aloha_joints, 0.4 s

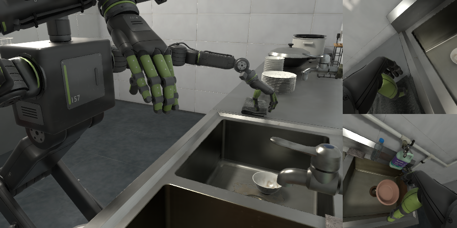R joints 123 46 -89 109 -97 104 -97, 460 -207 1109, 0 0 -100, 91 -42 0, 96, tips 15 -12 123, 21 106 124, 4 106 125, -13 107 122, -28 104 102. L joints 77 72 -85 55 100 -42 -14, 544 622 831, 7 1 -100, -99 -13 -7, 35, tips 15 -22 124, 21 -71 125, 4 -72 125, -13 -72 122, -27 -75 109. Torso joints 329. Camera 702 -600 1248, -43 83 -35, 89 45 -1
[1.340, 1.259, -1.479, 0.963, 1.750, -0.725, -0.248, 0.37, 0.015, -0.022, 0.124, 0.021, -0.071, 0.125, 0.004, -0.072, 0.125, -0.013, -0.072, 0.122, -0.027, -0.075, 0.109, 2.154, 0.798, -1.549, 1.908, -1.696, 1.811, -1.686, 1.00, 0.015, -0.012, 0.123, 0.021, 0.106, 0.124, 0.004, 0.106, 0.125, -0.013, 0.107, 0.122, -0.028, 0.104, 0.102, 0.329]

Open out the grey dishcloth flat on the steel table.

[1.304, 1.244, -1.472, 0.938, 1.782, -0.702, -0.285, 0.37, 0.015, -0.022, 0.124, 0.021, -0.072, 0.125, 0.004, -0.072, 0.125, -0.013, -0.073, 0.122, -0.027, -0.075, 0.109, 2.154, 0.795, -1.550, 1.905, -1.697, 1.811, -1.687, 1.00, 0.015, -0.012, 0.123, 0.021, 0.106, 0.124, 0.004, 0.106, 0.125, -0.013, 0.107, 0.122, -0.028, 0.104, 0.102, 0.329]
